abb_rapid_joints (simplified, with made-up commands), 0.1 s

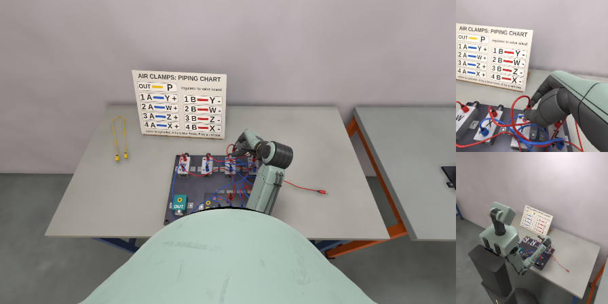R joints 22 4 121 32 -90 9, 564 -30 133, 8 51 -86, 98 -18 -1, 0, tips 20 44 148, 21 72 150, 9 54 75, -13 52 67. Torso joints 703. Base. Head 0 56. Camera 101 0 811, 56 0 -83, 0 -100 0
MoveAbsJ [22.4,4.2,121.1,31.7,-89.7,8.8], v10, fine, tool0;
g_MoveTo 0.0;
Set_thumb [20.5,44.2,148.3];
Set_index [21.2,71.9,150.0];
Set_middle [8.5,54.4,75.0];
Set_ring [-13.5,52.3,66.8];
Set_torso [703.1];
Set_base [0.0,0.0,0.0];
Set_head [0.1,56.0];

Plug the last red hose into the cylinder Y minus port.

MoveAbsJ [21.8,1.9,119.9,32.1,-85.5,7.3], v150, fine, tool0;
Set_thumb [22.2,53.4,145.4];
Set_index [22.3,62.7,147.1];
Set_middle [8.5,54.4,74.9];
Set_ring [-13.5,52.3,66.7];
Set_base [0.2,0.0,0.0];
